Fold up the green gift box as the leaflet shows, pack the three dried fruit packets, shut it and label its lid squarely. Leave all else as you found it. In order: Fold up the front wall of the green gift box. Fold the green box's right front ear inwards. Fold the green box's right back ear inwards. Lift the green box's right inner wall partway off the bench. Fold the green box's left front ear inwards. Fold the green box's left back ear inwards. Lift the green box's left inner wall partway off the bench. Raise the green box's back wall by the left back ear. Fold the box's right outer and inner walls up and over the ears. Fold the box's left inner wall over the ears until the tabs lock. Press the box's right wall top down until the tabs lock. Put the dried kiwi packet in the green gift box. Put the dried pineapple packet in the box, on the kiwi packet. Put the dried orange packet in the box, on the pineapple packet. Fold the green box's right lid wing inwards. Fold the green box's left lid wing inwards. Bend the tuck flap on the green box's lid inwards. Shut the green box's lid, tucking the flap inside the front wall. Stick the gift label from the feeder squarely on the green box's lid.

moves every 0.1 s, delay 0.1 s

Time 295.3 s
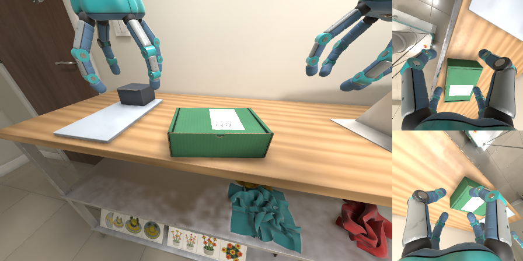C532 R559509309480596517406476525060t500463623i537500623m500537623r464500623e626452254 L472509313501598518419490558100t500557623i556500623m500443623r443500623e400465307 E512532

hold
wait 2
L500498499
hold
hold
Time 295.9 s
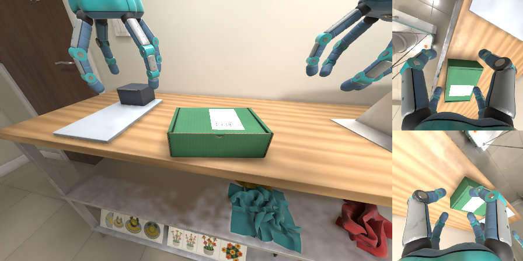C532 R559509309480596517406476526060t500463623i537500623m500537623r464500623e626452254 L472508312500599517419490558100t500557623i556500623m500443623r443500623e400465307 E512532

L500498499
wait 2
B496500500
B484500500
B469500500
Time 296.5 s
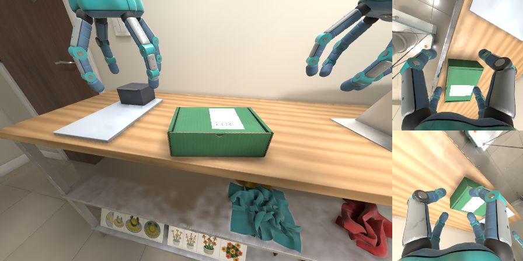C532 R559509309480596517406476526060t500463623i537500623m500537623r464500623e626452252 L472508312500599517419490558100t500557623i556500623m500443623r443500623e400464305 E512532

B457500500
B452500500
B453500500
B459500500
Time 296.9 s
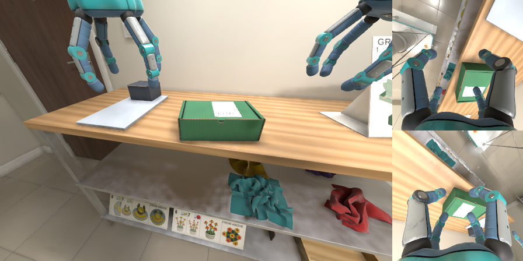C532 R559509309480596517406476526060t500463623i537500623m500537623r464500623e626452254 L472508312500598517419490558100t500557623i556500623m500443623r443500623e400465307 E512532

B472500500
B487500500
hold
hold
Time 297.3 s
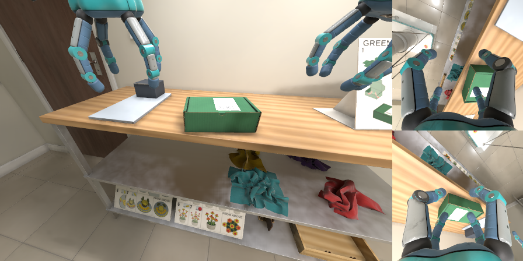C532 R559509309480596517406476526060t500463623i537500623m500537623r464500623e626452253 L472508312500598517419490558100t500557623i556500623m500443623r443500623e400465307 E512532

hold
hold
hold
hold
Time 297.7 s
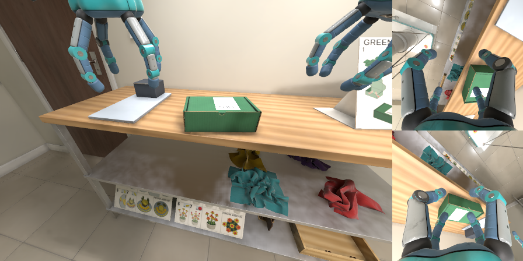C532 R559509309480596517406476526060t500463623i537500623m500537623r464500623e626452254 L472508312500598517419490558100t500557623i556500623m500443623r443500623e400465307 E512532

hold
hold
hold
hold
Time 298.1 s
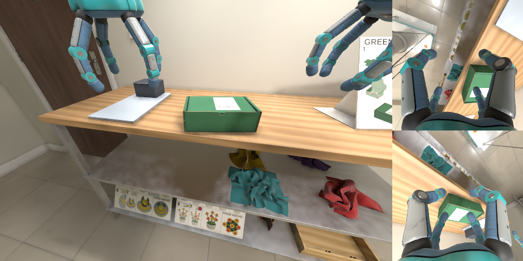C532 R559509309480596517406476526060t500463623i537500623m500537623r464500623e626452254 L472508312500599517419490558100t500557623i556500623m500443623r443500623e400465307 E512532

hold
hold
hold
hold
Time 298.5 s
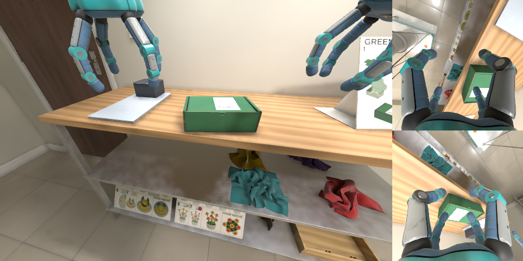C532 R559509309480596517406476526060t500463623i537500623m500537623r464500623e626452254 L472508312500599517419490558100t500557623i556500623m500443623r443500623e400465307 E512532

hold
hold
hold
hold
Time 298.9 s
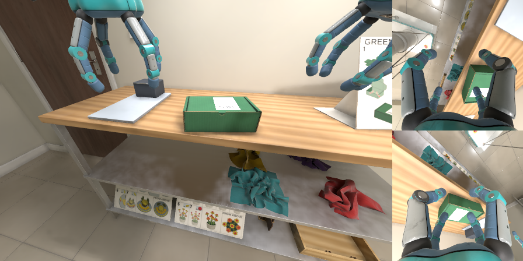C532 R559509309480596517406476526060t500463623i537500623m500537623r464500623e626452254 L472508312500599517419490558100t500557623i556500623m500443623r443500623e400465307 E512532

done
